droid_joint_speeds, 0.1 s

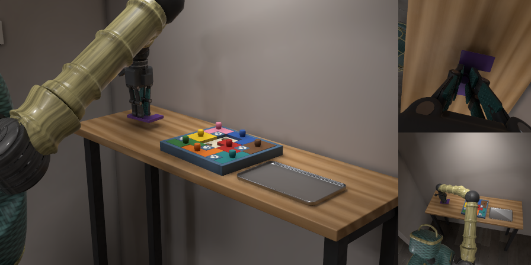R joints 125 5 53 85 -49 -66 -27, 767 128 59, 1 0 -100, 100 -8 1, 15. Torso joints 481. Base. Camera -530 -1276 597, 71 63 -31, 66 -75 -1

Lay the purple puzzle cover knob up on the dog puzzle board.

[0.24, 0.21, -0.15, 0.19, 0.13, 0.00, 0.65, 0.91, -0.002, 0.000, 0.000, 0.00]
